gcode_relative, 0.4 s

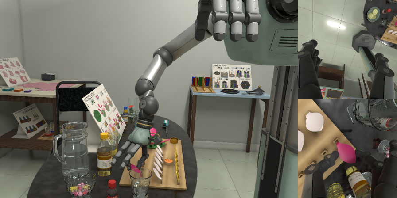R 460 -62 69, 24 26 -94, 69 63 35, 36, tips 0 -29 145, 23 94 136, 0 26 146, -23 93 137. L 376 415 550, 0 0 -100, 0 -100 0, 126, tips 0 76 145, 23 -74 147, 0 -74 147, -23 -74 147. Base. Camera 537 823 530, -14 -97 -22, -99 13 3

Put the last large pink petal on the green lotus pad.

T1 G91 G1 X-18.8 Y-36.1 Z29.6 A-7.9 B-1.3 C19.2 S21.9
